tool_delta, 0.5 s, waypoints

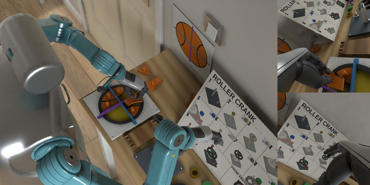R 126 1341 610, 0 100 0, 93 0 38, 96, tips 15 -12 123, 21 106 124, 4 106 125. L -81 1512 900, 0 100 1, -99 0 11, 6, tips 16 -37 125, 21 -56 126, 4 -58 125. Camera 1576, -4 86 52, 100 4 0

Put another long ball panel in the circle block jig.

R500500500 L503502518500501500496t500497499i500501499m500501500
